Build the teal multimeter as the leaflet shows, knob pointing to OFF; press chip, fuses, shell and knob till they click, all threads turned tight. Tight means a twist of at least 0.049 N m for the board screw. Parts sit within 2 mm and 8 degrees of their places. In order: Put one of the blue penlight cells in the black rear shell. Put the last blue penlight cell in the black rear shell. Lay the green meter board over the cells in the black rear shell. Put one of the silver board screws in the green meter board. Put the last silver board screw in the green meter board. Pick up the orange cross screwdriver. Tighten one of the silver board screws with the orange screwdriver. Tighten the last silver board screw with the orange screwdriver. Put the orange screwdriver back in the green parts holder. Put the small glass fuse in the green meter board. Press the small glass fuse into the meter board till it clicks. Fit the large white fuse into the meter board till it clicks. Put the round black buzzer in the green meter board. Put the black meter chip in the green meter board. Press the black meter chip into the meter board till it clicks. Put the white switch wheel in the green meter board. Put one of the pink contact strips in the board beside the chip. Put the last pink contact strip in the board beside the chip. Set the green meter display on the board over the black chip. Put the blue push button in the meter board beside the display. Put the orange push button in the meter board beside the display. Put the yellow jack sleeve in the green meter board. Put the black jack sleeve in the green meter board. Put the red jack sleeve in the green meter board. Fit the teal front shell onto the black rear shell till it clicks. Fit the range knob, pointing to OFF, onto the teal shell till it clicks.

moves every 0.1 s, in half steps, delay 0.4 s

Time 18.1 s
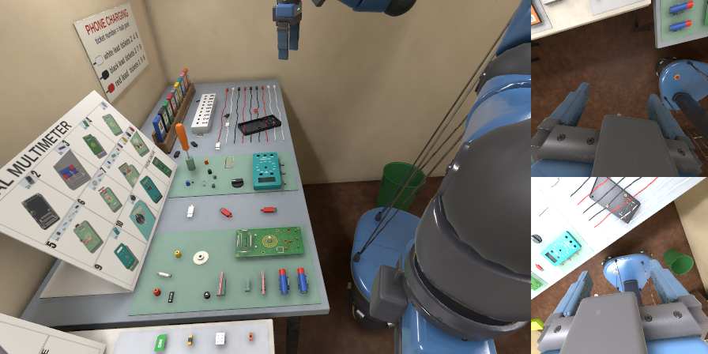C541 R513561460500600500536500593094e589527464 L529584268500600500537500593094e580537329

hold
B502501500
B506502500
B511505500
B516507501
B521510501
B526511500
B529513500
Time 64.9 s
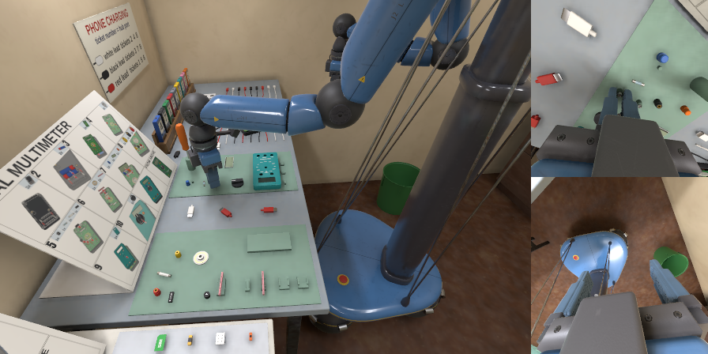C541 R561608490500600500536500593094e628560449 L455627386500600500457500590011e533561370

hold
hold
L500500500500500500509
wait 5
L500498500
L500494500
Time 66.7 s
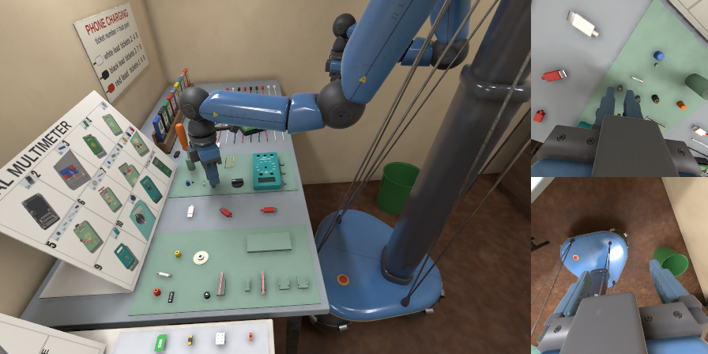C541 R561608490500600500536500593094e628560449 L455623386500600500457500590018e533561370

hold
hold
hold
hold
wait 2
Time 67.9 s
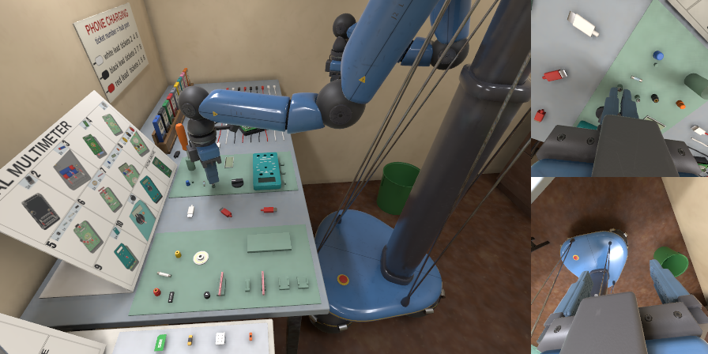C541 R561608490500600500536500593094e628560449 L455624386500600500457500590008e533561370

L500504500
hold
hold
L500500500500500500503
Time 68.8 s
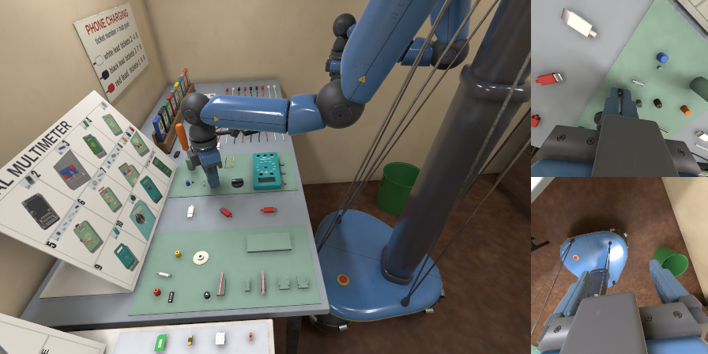C541 R561608490500600500536500593094e628560449 L455627386500600500457500590008e533561370

hold
hold
hold
hold
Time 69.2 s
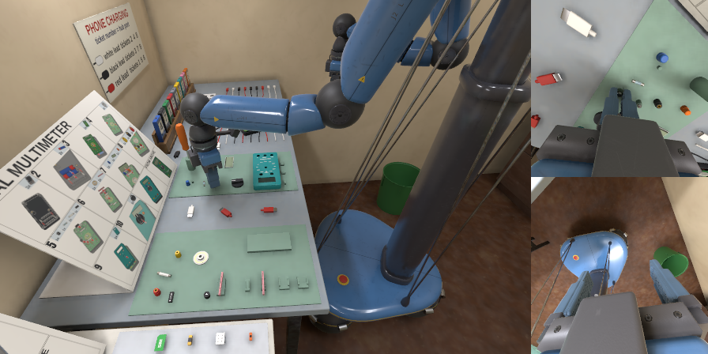C541 R561608490500600500536500593094e628560449 L455627386500600500457500590009e533561370

L500500500500500500509
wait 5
L500496500
L500494500
L500488500
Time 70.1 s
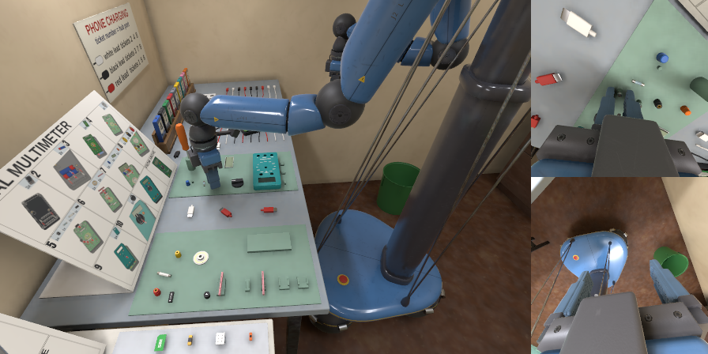C541 R561608490500600500536500593094e628560449 L455627386500600500457500590018e533561370

L502482499
L502482499
L500486500
L500492500
hold
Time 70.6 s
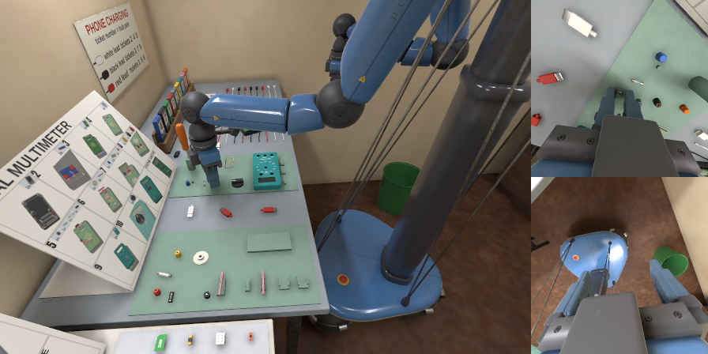C541 R561608490500600500536500593094e628560449 L455626386500600500457500590018e533561370

hold
L500500500500500500491
hold
hold
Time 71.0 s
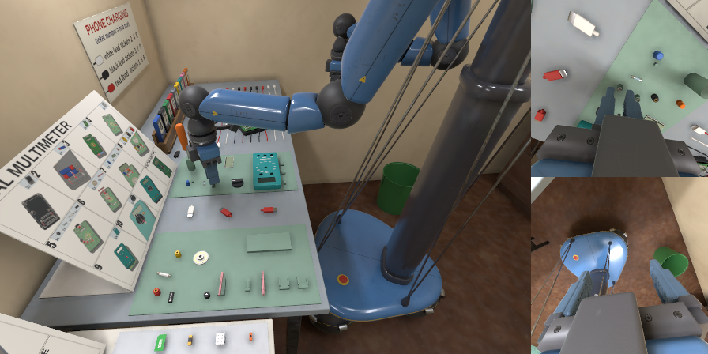C541 R561608490500600500536500593094e628560449 L455623386500600500457500590018e533561370

L500498500
hold
hold
hold
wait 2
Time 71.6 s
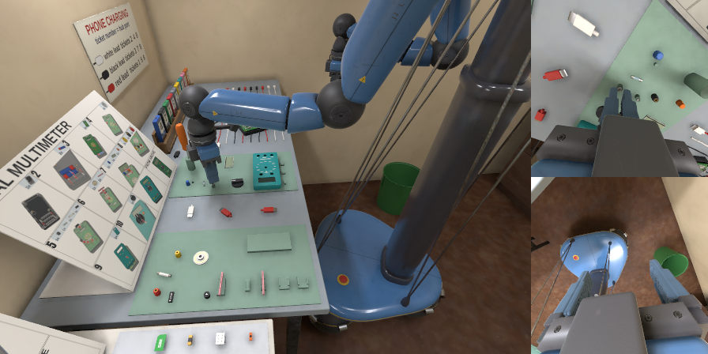C541 R561608490500600500536500593094e628560449 L455623386500600500457500590008e533561370

hold
L500502500
L500506500
L500512500
L500516500
L500516500
L500512500
L500508500
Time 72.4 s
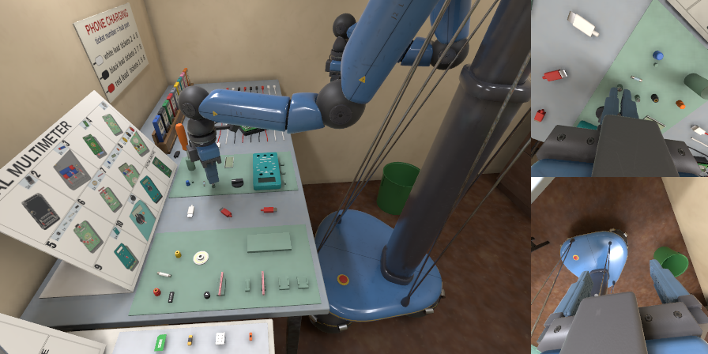C541 R561608490500600500536500593094e628560449 L455623386500600500457500590008e533561370

hold
hold
L500500500501500502503
L500500500500500500503
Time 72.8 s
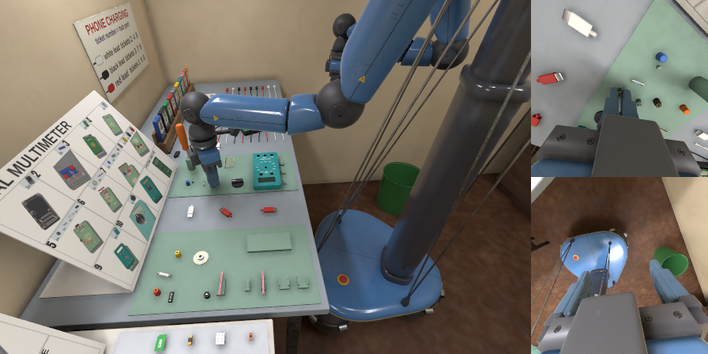C541 R561608490500600500536500593094e628560449 L455627386500600500457500590008e533561370

L500500500500500500503
L500500500500500500503
L502500499500500500496
hold
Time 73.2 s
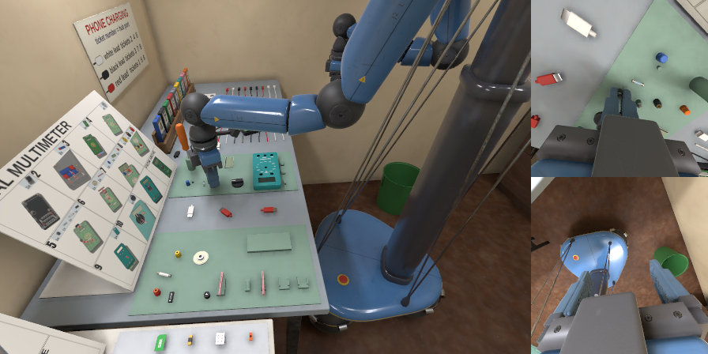C541 R561608490500600500536500593094e628560449 L455627386500600500457500590008e533561370

L500500500
hold
L500500500
hold
hold
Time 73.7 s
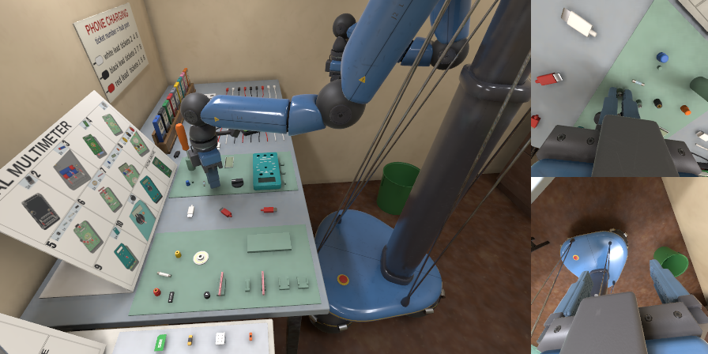C541 R561608490500600500536500593094e628560449 L455627386500600500457500590011e533561370

hold
L500498500500500500504
hold
hold
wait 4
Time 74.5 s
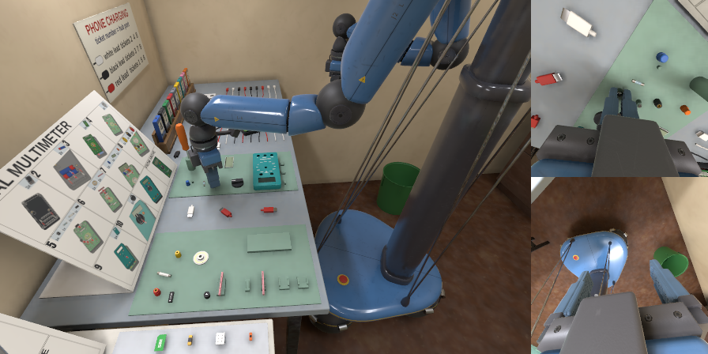C541 R561608490500600500536500593094e628560449 L455627386500600500457500590010e533561370

hold
L500498500500500500493
hold
hold
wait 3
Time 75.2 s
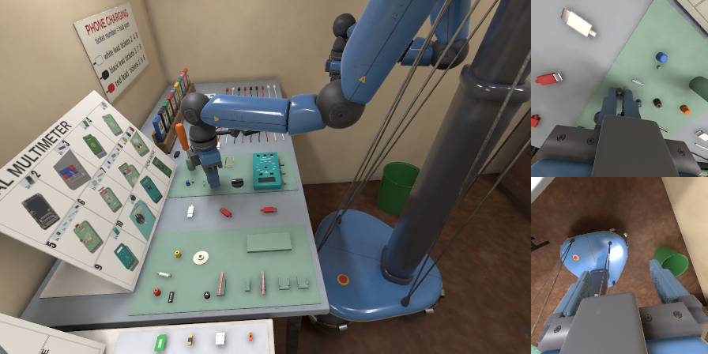C541 R561608490500600500536500593094e628560449 L455627386500600500457500590013e533561370

L500500500500500500497
hold
hold
L500488500500500500505
L501472504
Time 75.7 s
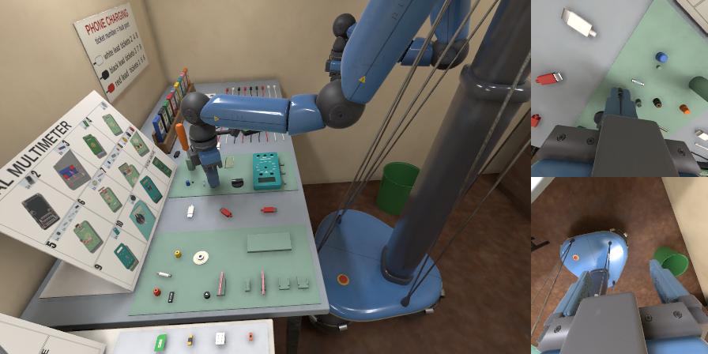C541 R561608490500600500536500593094e628560449 L455627386500600500457500590006e533561370

L508454516
L516446533
L525458559
L534478586
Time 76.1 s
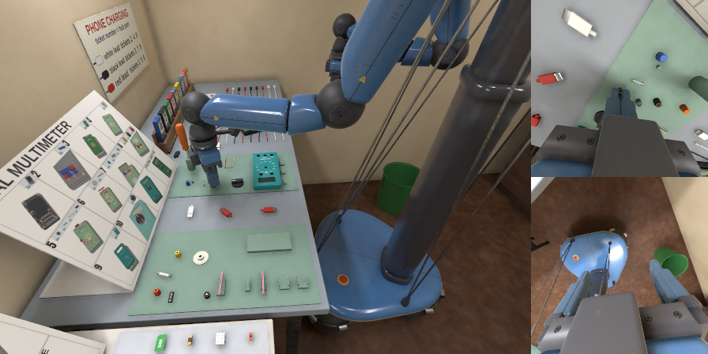C541 R561608490500600500536500593094e628560449 L455626386500600500457500590006e533561370

L541490606
L547496617
L549500621
L549500623
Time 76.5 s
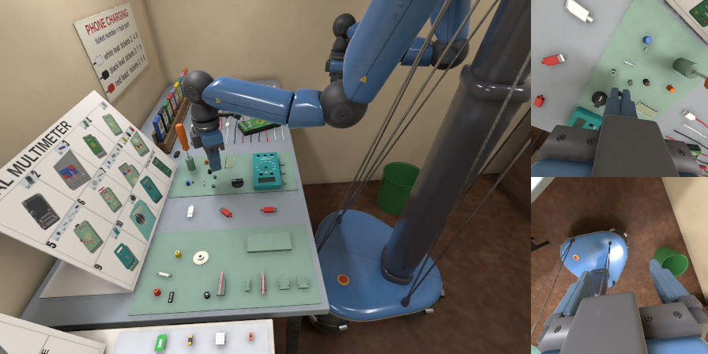C541 R561608490500600500536500593094e628560449 L458616393500600500457500590006e535562372

L550500625
L550500625
L549500623
L546502620
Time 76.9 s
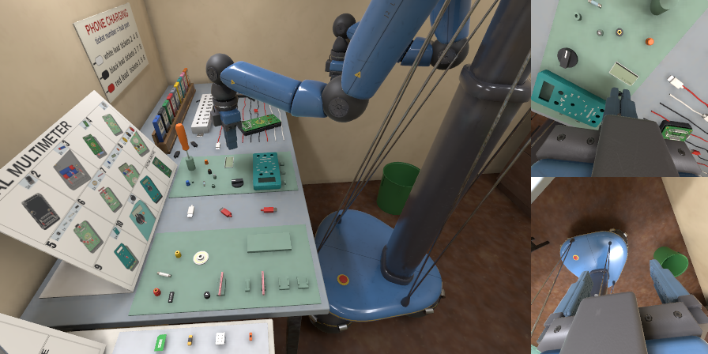C541 R561608490500600500536500593094e628560449 L468615418500600499457500590006e538561379

L540514603
L533528582
L522532556
L511528532
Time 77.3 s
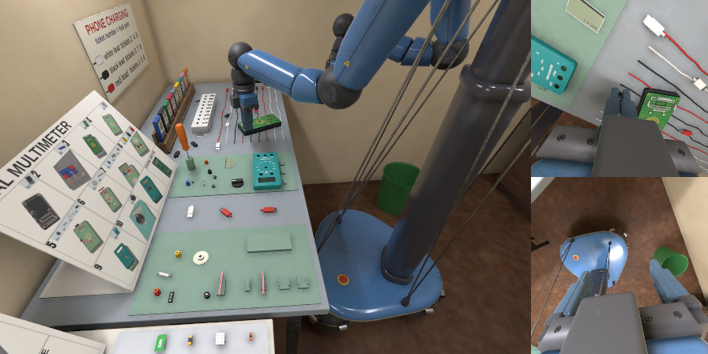C541 R561608490500600500536500593094e628560449 L479615445500600499457500590006e537559390

L505518513
hold
hold
hold
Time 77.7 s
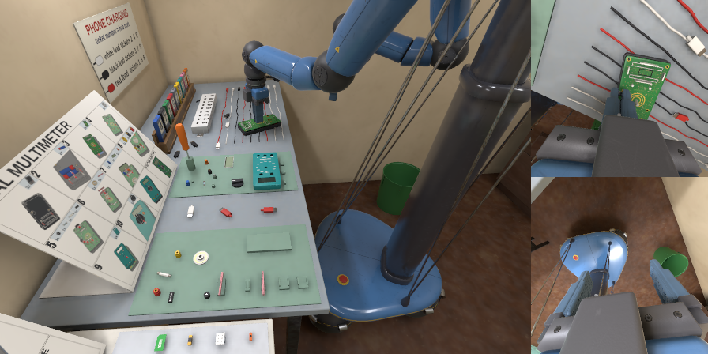C541 R561608490500600500536500593094e628560449 L487620464500600499457500590006e535554401

hold
hold
L500502500
L499506498
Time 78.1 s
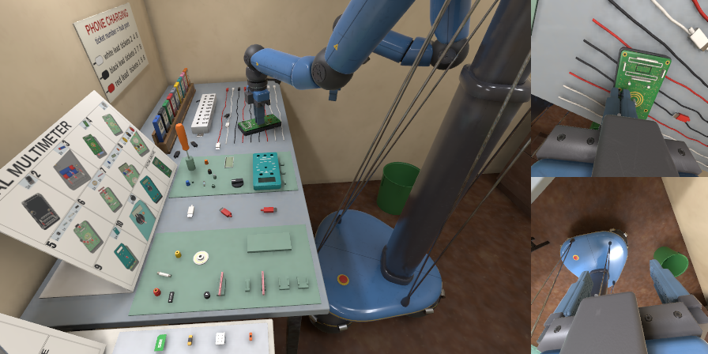C541 R561608490500600500536500593094e628560449 L487622465500600500457500590006e535553402

L499508498
L500508500
L501506502
L500504500
L500502500
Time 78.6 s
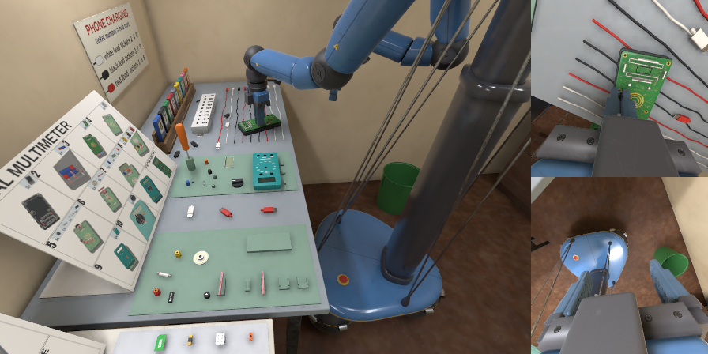C541 R561608490500600500536500593094e628560449 L487623465500600500457500590006e535553402

hold
hold
L500500500500498500510
L500500500500498500504
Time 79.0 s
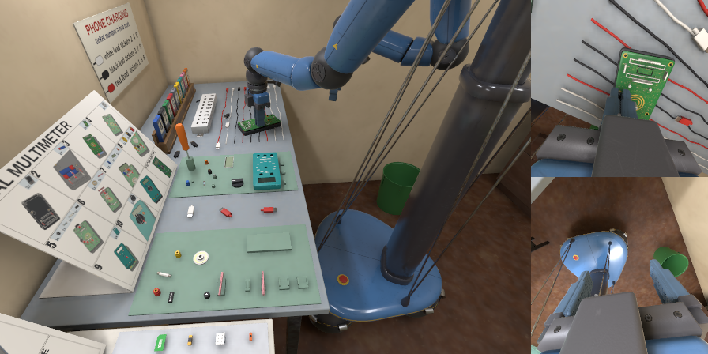C541 R561608490500600500536500593094e628560449 L487624465500600500457500590006e535553402

L500500500500500500500
hold
hold
hold
hold
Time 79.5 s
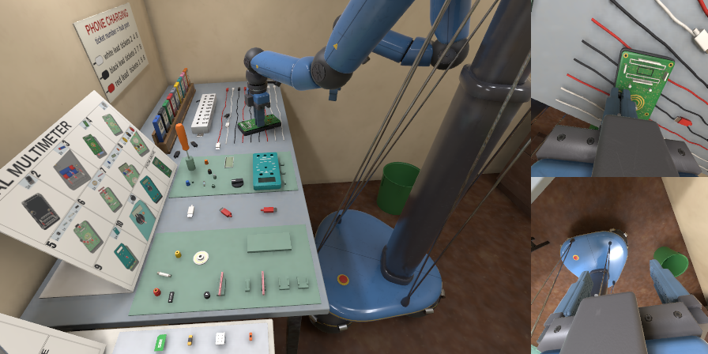C541 R561608490500600500536500593094e628560449 L487624465500600500456500590006e534553402

hold
L498486494
L495472487500500500508
L485466469
L473464446
L461476418
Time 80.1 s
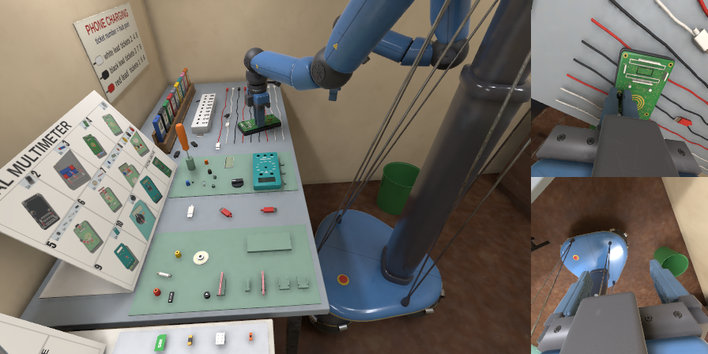C541 R561608490500600500536500593094e628560449 L487624465500600500456500590010e534553402

L452492400
L446500388
L444500382
L443500380
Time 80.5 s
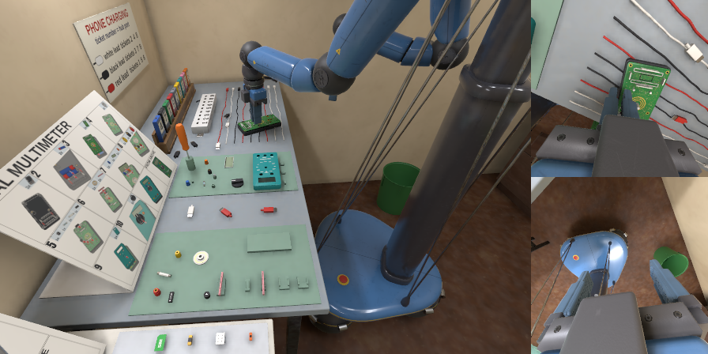C541 R561608490500600500536500593094e628560449 L484617458500600500456500590016e535556397

L443500380
L444500382
L445502386
L452514400
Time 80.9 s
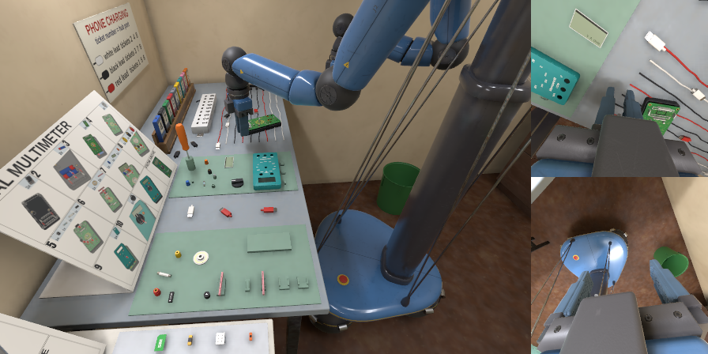C541 R561608490500600500536500593094e628560449 L472616434500600501456499590018e536559385

L462524420
L473528448
L485526469
L493516487
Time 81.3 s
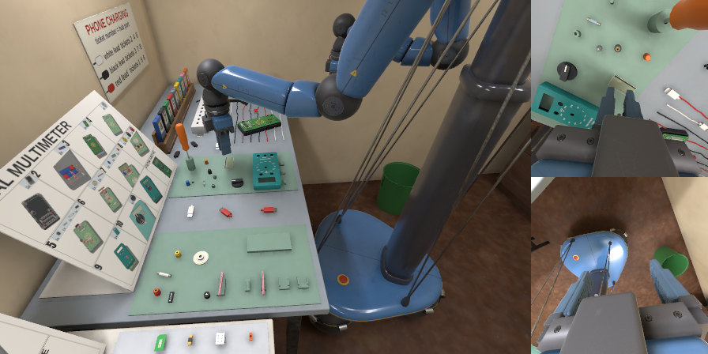C541 R561608490500600500536500593094e628560449 L459617406500600501456499590018e532560375

hold
hold
hold
L500500500500502500496
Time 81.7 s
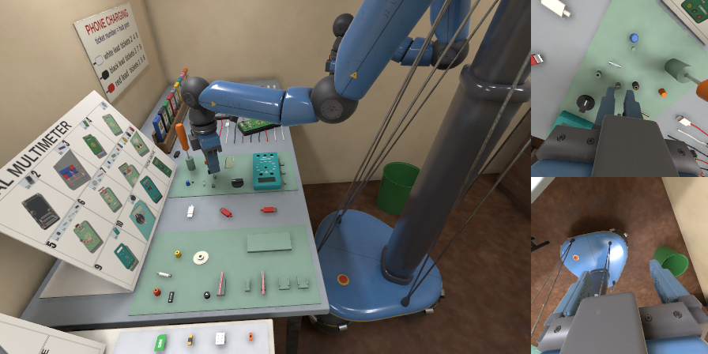C541 R561608490500600500536500593094e628560449 L454622396500600501456500590018e531560374

hold
hold
L500500500
hold
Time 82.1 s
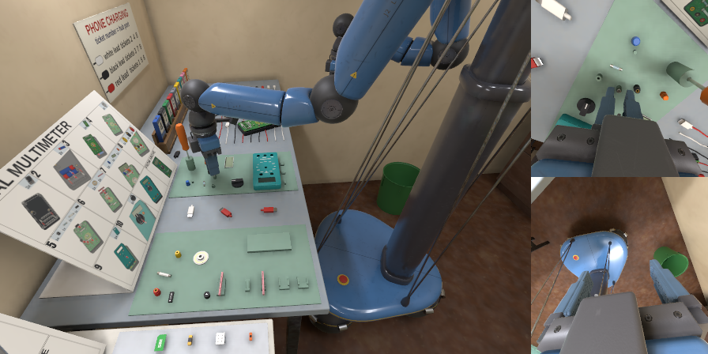C541 R561608490500600500536500593094e628560449 L454623395500600500456500590018e530560374

hold
hold
L499504498
L499510498
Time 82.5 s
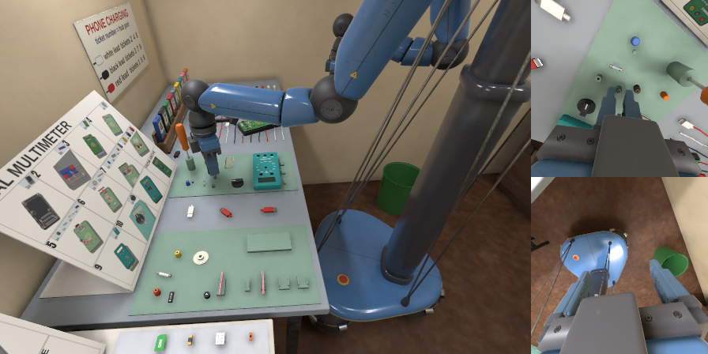C541 R561608490500600500536500593094e628560449 L454623395500600500457500590014e530560374

L500514500
L502516499
L502512499
L500506500
L500502500
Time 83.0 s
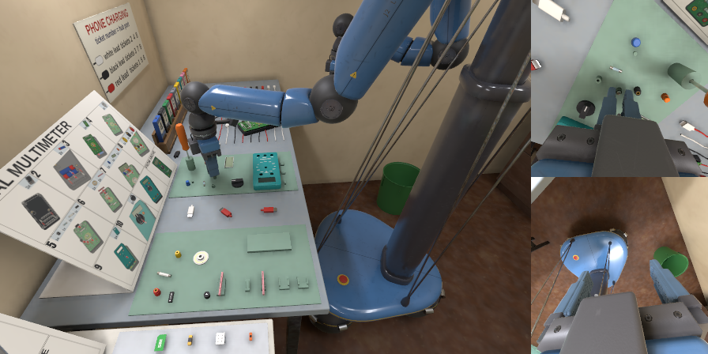C541 R561608490500600500536500593094e628560449 L454625395500600500457500590014e530560374

hold
L502500499500500500492
hold
hold
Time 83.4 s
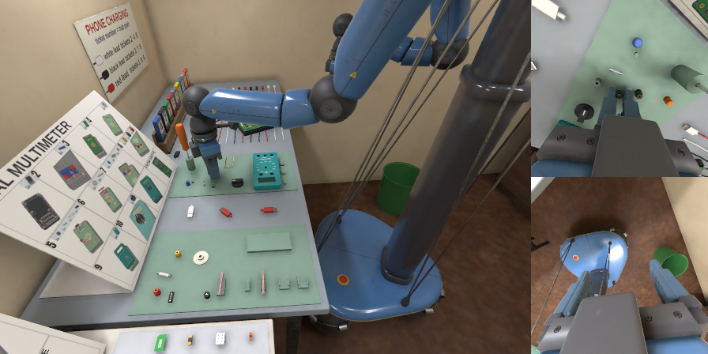C541 R561608490500600500536500593094e628560449 L454627395500600500457500590014e530560374

hold
hold
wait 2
L500500500500500500497
hold
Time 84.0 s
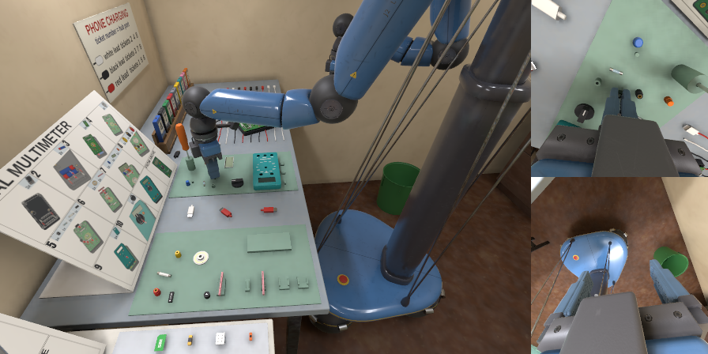C541 R561608490500600500536500593094e628560449 L454627395500600500457500590006e530560373

hold
L501488502500500500505
L502474506
L506458517
L514448533
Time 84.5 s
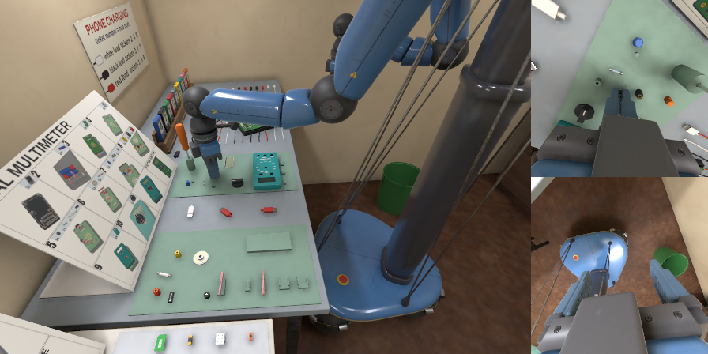C541 R561608490500600500536500593094e628560449 L454627395500600500457500590006e530560374

L522458558
L532474580
L538488597
L543496610
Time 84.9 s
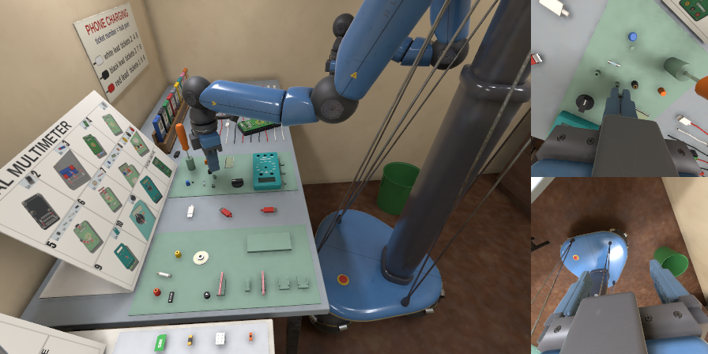C541 R561608490500600500536500593094e628560449 L455620398500600500457500590006e531560374

L544500614
L544500614
L547500615
L547498615
